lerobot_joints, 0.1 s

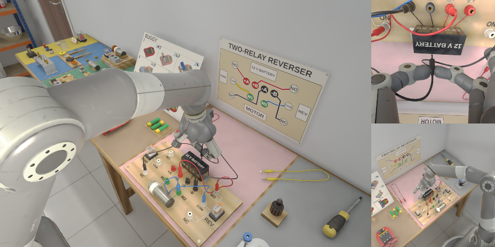R joints 43 26 51 102 -43 62 -87, 627 -34 951, 17 -1 -99, 5 100 0, 4, tips 0 -16 157, 30 97 176, 0 11 159, -30 99 175. Torso joints 649. Base. Camera 212 -388 1553, 52 54 -66, 70 -72 -3
{"j1.pos": 43.4, "j2.pos": 26.3, "j3.pos": 50.6, "j4.pos": 101.7, "j5.pos": -43.3, "j6.pos": 62.5, "j7.pos": -87.1, "grip.pos": 2, "thumb_x.pos": 0.0, "thumb_y.pos": -15.9, "thumb_z.pos": 156.9, "index_x.pos": 30.3, "index_y.pos": 96.5, "index_z.pos": 175.6, "middle_x.pos": 0.0, "middle_y.pos": 10.9, "middle_z.pos": 159.4, "ring_x.pos": -30.3, "ring_y.pos": 99.0, "ring_z.pos": 174.7, "t1.pos": 649.3, "forward.pos": 0.0, "left.pos": 0.0, "turn_left.pos": 0.0}

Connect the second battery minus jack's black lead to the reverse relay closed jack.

{"j1.pos": 44.6, "j2.pos": 24.6, "j3.pos": 51.5, "j4.pos": 100.4, "j5.pos": -42.2, "j6.pos": 65.4, "j7.pos": -89.8, "grip.pos": 0, "thumb_x.pos": 0.0, "thumb_y.pos": -5.8, "thumb_z.pos": 151.9, "index_x.pos": 30.3, "index_y.pos": 95.6, "index_z.pos": 175.4, "middle_x.pos": 0.0, "middle_y.pos": -5.8, "middle_z.pos": 149.5, "ring_x.pos": -30.3, "ring_y.pos": 96.4, "ring_z.pos": 175.2, "t1.pos": 649.3, "forward.pos": 0.1, "left.pos": 0.0, "turn_left.pos": 0.0}
